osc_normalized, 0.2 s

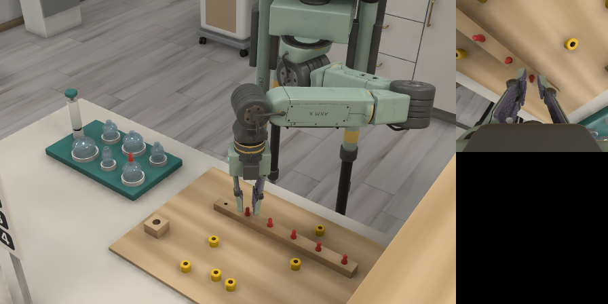R 653 -37 70, 0 0 -100, 34 -94 0, 21. Camera 1576 190 883, -78 -23 -58, -28 96 0

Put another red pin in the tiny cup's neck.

[-0.001, -0.001, -0.059, 0.000, 0.000, 0.000, 0.64]
